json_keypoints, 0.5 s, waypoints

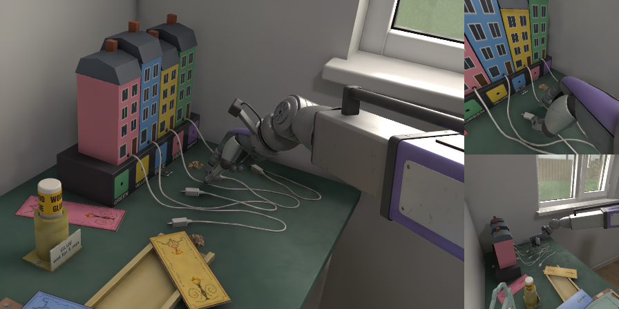R 699 -391 47, 45 36 -82, 53 -85 -8, 8, tips 15 29 122, 15 67 123, 6 36 87, -9 31 78, -19 32 70. Base. Camera 268 383 551, 40 -79 -46, -86 -50 11
{"arm": {"points": [644.6, -433.4, 145.3, 691.7, -378.7, 48.5, 706.5, -402.4, 46.3], "thumb": [15.1, 28.6, 122.0], "index": [15.2, 67.2, 122.8], "middle": [6.5, 36.0, 86.9], "ring": [-8.5, 31.3, 77.7], "little": [-18.6, 31.9, 70.3]}, "base": [0.0, 0.0, 0.000]}

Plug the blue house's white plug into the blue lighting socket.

{"arm": {"points": [661.7, -422.6, 105.3, 710.0, -370.4, 8.2, 720.9, -387.1, 6.6], "thumb": [15.6, 35.0, 120.5], "index": [16.2, 59.8, 121.8], "middle": [6.5, 35.6, 86.8], "ring": [-8.6, 31.3, 77.3], "little": [-17.4, 32.2, 70.7]}, "base": [-0.9, 0.0, 0.001]}
